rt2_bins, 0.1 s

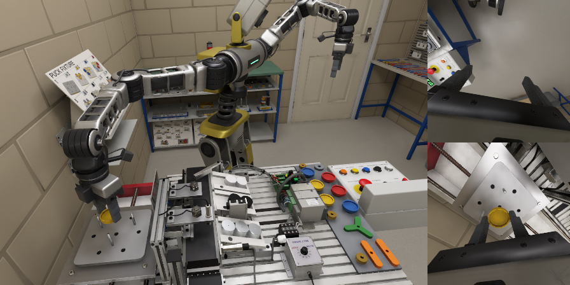R 49 -736 1015, 0 0 -100, 100 3 0, 45. L 396 244 1162, 0 0 -100, 0 100 0, 110. Base. Camera 520 -954 1485, -47 71 -53, 85 53 -4

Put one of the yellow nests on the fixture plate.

0 129 126 124 128 128 128 172 128 128 128 128 128 128 0 128 128 128
